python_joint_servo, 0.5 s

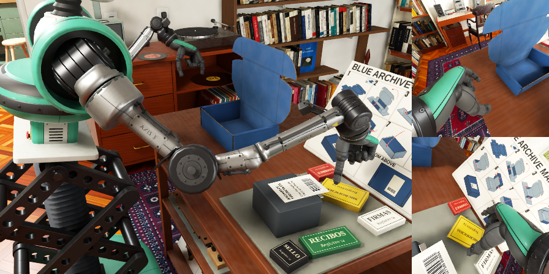R joints 46 37 4 73 53 -84 -38, 606 -428 822, -1 0 -100, 89 46 -1, 65, tips 15 -8 124, 15 100 126, 6 43 74, -10 40 66, -22 39 60. L joints 26 28 16 114 60 -96 11, 502 274 890, -8 -46 -88, -99 15 1, 44, tips 15 -6 124, 15 -87 126, 6 -43 74, -10 -40 66, -21 -39 60. Torso joints 182. Base. Camera -4 -962 1298, 37 81 -46, 91 -42 -2
right.servo_j([0.796, 0.644, 0.074, 1.282, 0.927, -1.468, -0.666])
right.gripper.move(0.065)
right.move_thumb(0.015, -0.008, 0.124)
right.move_index(0.015, 0.100, 0.126)
right.move_middle(0.006, 0.043, 0.074)
right.move_ring(-0.010, 0.040, 0.066)
right.move_little(-0.022, 0.039, 0.060)
left.servo_j([0.448, 0.494, 0.282, 1.983, 1.044, -1.668, 0.190])
left.gripper.move(0.044)
left.move_thumb(0.015, -0.006, 0.124)
left.move_index(0.015, -0.087, 0.126)
left.move_middle(0.006, -0.043, 0.074)
left.move_ring(-0.010, -0.040, 0.066)
left.move_little(-0.021, -0.039, 0.060)
torso.move(0.182)
base.move(0.000, 0.000, 0.000)

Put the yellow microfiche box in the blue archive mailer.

right.servo_j([0.711, 0.602, 0.075, 1.212, 0.919, -1.333, -0.745])
right.move_thumb(0.015, -0.008, 0.125)
right.move_index(0.015, 0.102, 0.125)
right.move_middle(0.006, 0.043, 0.075)
right.move_little(-0.021, 0.039, 0.060)
left.gripper.move(0.043)
left.move_thumb(0.015, -0.007, 0.124)
left.move_index(0.015, -0.088, 0.125)
left.move_ring(-0.010, -0.040, 0.065)
